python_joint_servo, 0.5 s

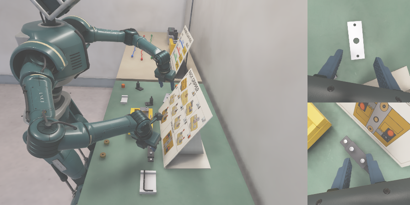R joints 58 66 -77 106 -96 55 -23, 454 -254 51, 21 37 -90, 86 -51 -1, 30. L joints 80 31 -90 87 -117 92 115, 547 195 103, 20 28 -94, 85 -53 2, 62. Torso joints 421. Base. Camera 435 -957 705, 3 85 -53, 100 -1 5
right.servo_j([1.020, 1.156, -1.339, 1.851, -1.671, 0.959, -0.406])
right.gripper.move(0.030)
left.servo_j([1.399, 0.547, -1.567, 1.511, -2.036, 1.600, 2.002])
left.gripper.move(0.062)
torso.move(0.421)
base.move(0.000, 0.000, 0.000)

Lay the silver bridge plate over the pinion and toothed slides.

left.servo_j([1.303, 0.467, -1.585, 1.245, -2.067, 1.563, 2.126])
